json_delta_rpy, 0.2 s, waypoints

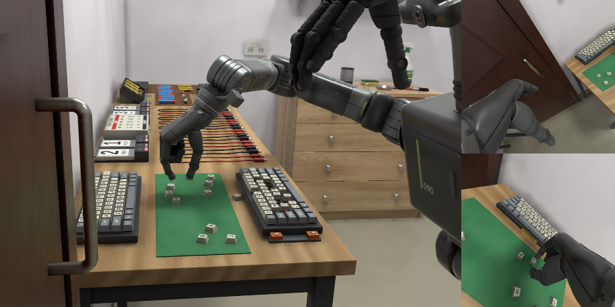R 613 -156 56, -1 0 -100, 99 14 -1, 12, tips 15 28 124, 15 65 125, 6 44 75, -10 40 66, -21 39 60. L 462 299 320, 0 0 -100, -100 0 0, 96, tips 15 12 123, 21 -106 124, 4 -106 125, -13 -107 122, -28 -104 102. Base. Camera 678 793 387, -17 -94 -29, -99 16 4

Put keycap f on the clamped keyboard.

{"right": {"position": {"x": 22.1, "y": -7.0, "z": -18.7}, "rotation": {"roll": -0.1, "pitch": -0.8, "yaw": 0.6}, "thumb": {"thumb_x": -0.1, "thumb_y": 0.1, "thumb_z": 0.0}, "index": {"index_x": -0.3, "index_y": 0.2, "index_z": 0.0}, "middle": {"middle_x": -0.1, "middle_y": -0.1, "middle_z": 0.0}, "ring": {"ring_x": 0.0, "ring_y": 0.0, "ring_z": -0.5}, "little": {"little_x": 0.3, "little_y": -0.1, "little_z": 0.1}}, "left": {"position": {"x": -0.1, "y": 0.0, "z": -0.2}}, "base": {"forward": -0.1, "left": 0.1, "turn_left": 0.0}}
